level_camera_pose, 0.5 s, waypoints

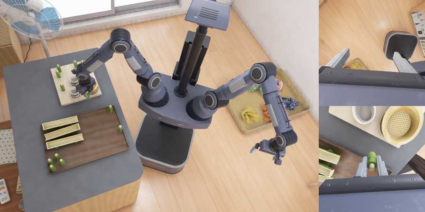R -272 1385 857, 0 100 -1, 58 0 82, 21. L 688 1235 460, 0 100 0, -96 0 28, 110. Camera 1509, 10 86 50, 99 -12 0
R432846464500600499558500582021 L672809365500600500404500528110

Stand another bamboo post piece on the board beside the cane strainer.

R424845507500600500590500544000 L672809365500600500404500527110
